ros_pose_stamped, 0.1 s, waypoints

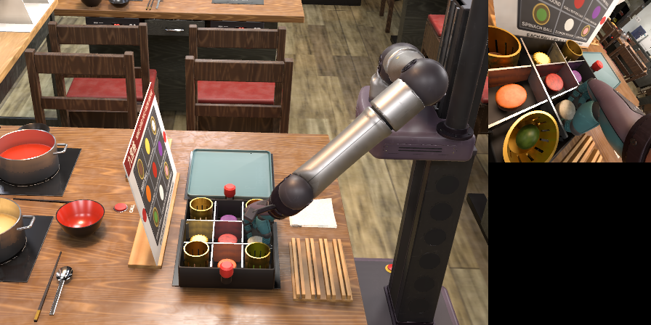R 425 334 39, 0 0 -100, 58 -82 0, 26, tips 15 18 125, 15 74 126, 6 43 69, -10 41 62, -21 40 56. Base. Camera 473 1589 1060, -1 -84 -54, -100 -1 3
pose: {position: {x: 0.4247, y: 0.3343, z: 0.0394}, orientation: {x: 0.953, y: 0.302, z: 0.000, w: 0.000}}
gripper: {position: 0.0259}
thumb: {thumb_x: 0.0153, thumb_y: 0.0177, thumb_z: 0.1245}
index: {index_x: 0.0151, index_y: 0.0740, index_z: 0.1256}
middle: {middle_x: 0.0061, middle_y: 0.0432, middle_z: 0.0693}
ring: {ring_x: -0.0103, ring_y: 0.0406, ring_z: 0.0617}
little: {little_x: -0.0212, little_y: 0.0402, little_z: 0.0560}
base: {forward: 0.0000, left: 0.0000, turn_left: 0.000}

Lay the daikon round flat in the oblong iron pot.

pose: {position: {x: 0.4247, y: 0.3347, z: 0.0390}, orientation: {x: 0.954, y: 0.299, z: -0.002, w: 0.002}}
gripper: {position: 0.0111}
thumb: {thumb_x: 0.0149, thumb_y: 0.0209, thumb_z: 0.1245}
index: {index_x: 0.0148, index_y: 0.0691, index_z: 0.1246}
middle: {middle_x: 0.0061, middle_y: 0.0432, middle_z: 0.0697}
ring: {ring_x: -0.0105, ring_y: 0.0406, ring_z: 0.0614}
little: {little_x: -0.0206, little_y: 0.0397, little_z: 0.0564}
